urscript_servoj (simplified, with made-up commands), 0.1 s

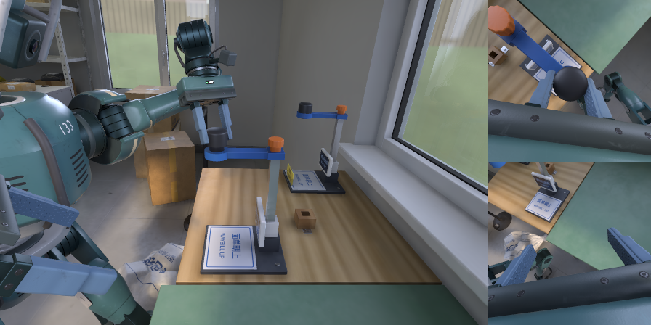R joints 70 56 -30 127 -76 83 7, 379 -132 283, 30 68 -67, 90 -43 -3, 110. L joints 116 66 -71 125 -69 95 29, 358 211 295, 37 -25 -90, -59 -81 -2, 44. Torso joints 254. Base. Camera 611 -281 478, -33 86 -40, 93 37 4
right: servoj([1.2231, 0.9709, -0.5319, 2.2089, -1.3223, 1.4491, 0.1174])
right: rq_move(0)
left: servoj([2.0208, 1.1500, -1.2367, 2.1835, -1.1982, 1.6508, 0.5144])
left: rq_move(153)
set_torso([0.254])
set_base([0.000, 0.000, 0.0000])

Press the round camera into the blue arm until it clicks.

left: servoj([2.0188, 1.1500, -1.2373, 2.1859, -1.1999, 1.6481, 0.5160])
left: rq_move(176)
set_base([0.000, 0.000, -0.0003])
